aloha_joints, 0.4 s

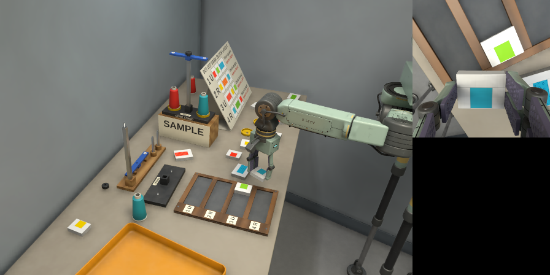R joints -83 107 88 99 72 89 -75, 655 269 94, 0 -1 -100, 86 -51 0, 54. Torso joints 591. Base. Camera 595 1288 859, 20 -82 -54, -97 -26 3
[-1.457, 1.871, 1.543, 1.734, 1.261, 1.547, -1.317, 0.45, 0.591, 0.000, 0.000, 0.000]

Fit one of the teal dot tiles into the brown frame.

[-1.508, 1.858, 1.612, 1.553, 1.287, 1.534, -1.403, 0.37, 0.591, 0.000, 0.000, 0.000]
